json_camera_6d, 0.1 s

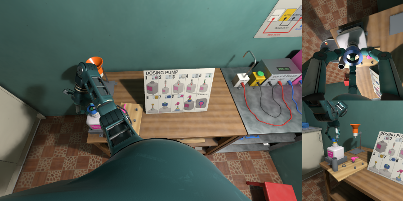R -315 44 764, 0 54 84, 70 -60 39, 45, tips 0 -30 152, 27 16 151, -27 16 152. Base. Head 8 58. Camera 878, 0 -53 -85
{"arm": {"position": [-0.315, 0.044, 0.764], "rotation": [-0.716, -0.585, 0.380, 0.698, -0.601, 0.390], "gripper": 0.045, "thumb": [0.000, -0.030, 0.152], "index": [0.027, 0.016, 0.151], "middle": [-0.027, 0.016, 0.152]}, "base": [0.000, 0.000, 0.000], "head": [0.141, 1.014]}

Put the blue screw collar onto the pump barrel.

{"arm": {"position": [-0.315, 0.051, 0.775], "rotation": [-0.796, -0.507, 0.331, 0.606, -0.668, 0.432], "gripper": 0.031, "thumb": [0.000, -0.018, 0.148], "index": [0.012, 0.007, 0.145], "middle": [-0.011, 0.006, 0.146]}, "base": [0.000, 0.000, 0.000], "head": [0.142, 1.013]}
